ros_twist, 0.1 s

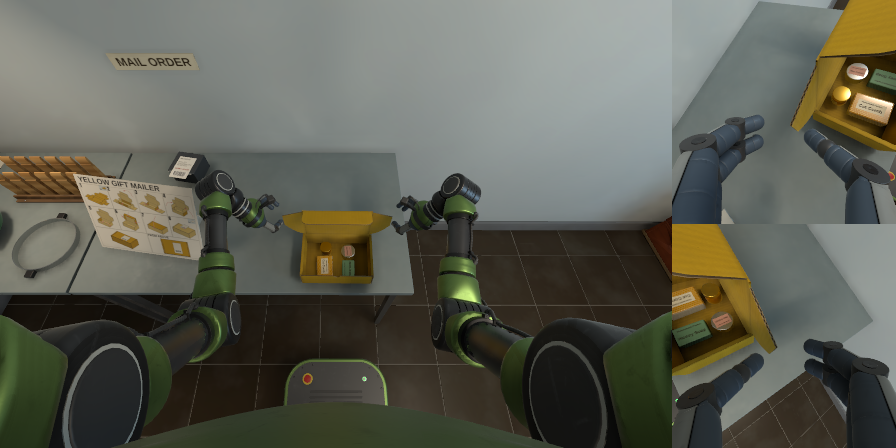R 596 -206 229, 49 38 -79, 84 -44 32, 42, tips 0 -30 145, 12 29 147, -12 29 147. L 602 194 229, 47 -40 -79, -86 -40 -31, 42, tips 0 30 146, 12 -29 147, -12 -29 147. Base. Head 0 60. Camera 101 0 1036, 50 0 -87, 0 -100 0

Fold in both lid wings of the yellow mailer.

right_twist: {linear: {x: -0.001, y: 0.050, z: -0.059}, angular: {x: 0.00, y: 0.00, z: 0.00}}
right_gripper: {position: 0.036}
right_thumb: {thumb_x: 0.000, thumb_y: 0.033, thumb_z: -0.010}
right_index: {index_x: 0.000, index_y: -0.039, index_z: -0.011}
right_middle: {middle_x: 0.000, middle_y: -0.036, middle_z: -0.005}
left_twist: {linear: {x: -0.002, y: -0.040, z: -0.059}, angular: {x: 0.00, y: 0.00, z: 0.00}}
left_gripper: {position: 0.035}
left_thumb: {thumb_x: 0.000, thumb_y: -0.050, thumb_z: -0.010}
left_index: {index_x: 0.000, index_y: 0.038, index_z: -0.012}
left_middle: {middle_x: 0.000, middle_y: 0.030, middle_z: -0.010}
cmd_vel: {linear: {x: 0.000, y: 0.000}, angular: {z: 0.00}}
head: {pan: 0.00, tilt: 0.00}
